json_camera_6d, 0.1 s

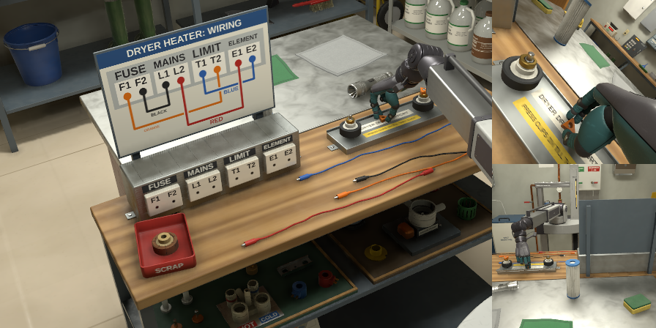R 378 -133 1833, 8 82 56, -67 -37 64, 18, tips 15 31 121, 23 63 123, 6 64 122, -9 31 78, -18 32 70. Base. Camera 1000, -9 -82 -57
{"arm": {"position": [0.378, -0.133, 1.833], "rotation": [-0.738, 0.430, -0.520, -0.670, -0.371, 0.643], "gripper": 0.018, "thumb": [0.015, 0.031, 0.121], "index": [0.023, 0.063, 0.123], "middle": [0.006, 0.064, 0.122], "ring": [-0.009, 0.031, 0.078], "little": [-0.018, 0.032, 0.070]}, "base": [0.000, 0.000, 0.000]}

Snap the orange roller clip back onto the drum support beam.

{"arm": {"position": [0.378, -0.131, 1.833], "rotation": [-0.738, 0.430, -0.520, -0.669, -0.369, 0.645], "gripper": 0.000, "thumb": [0.016, 0.040, 0.119], "index": [0.023, 0.059, 0.122], "middle": [0.006, 0.060, 0.121], "ring": [-0.009, 0.030, 0.074], "little": [-0.016, 0.031, 0.066]}, "base": [0.000, 0.000, 0.000]}
